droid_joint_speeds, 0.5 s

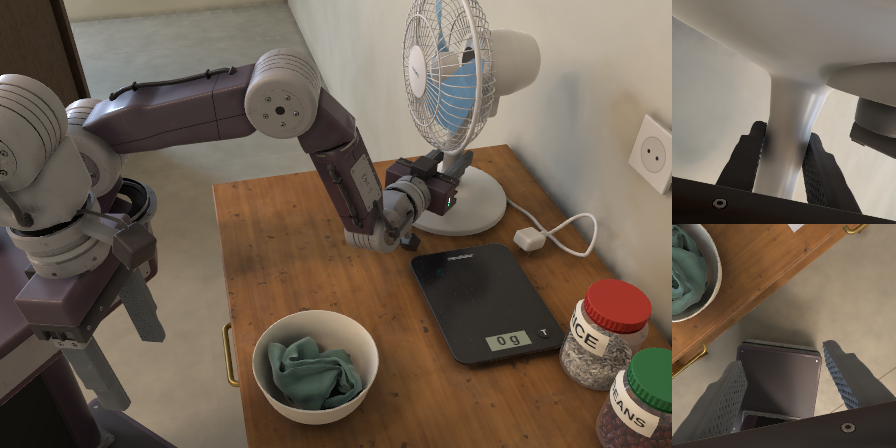R joints -29 4 105 -1 63 9, 360 -27 213, 13 5 -99, 35 -94 0, 71. L joints 29 65 94 -121 76 -18, 425 643 94, 8 100 -4, -100 8 0, 33. Torso joints 572. Camera 728 -243 711, -40 65 -65, 85 53 0

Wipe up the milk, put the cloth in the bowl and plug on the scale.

[0.01, 0.00, 0.01, 0.00, 0.00, -0.01, 0.36, 0.01, -0.04, 0.12, -0.13, 0.02, 0.09, 0.79, 0.000]
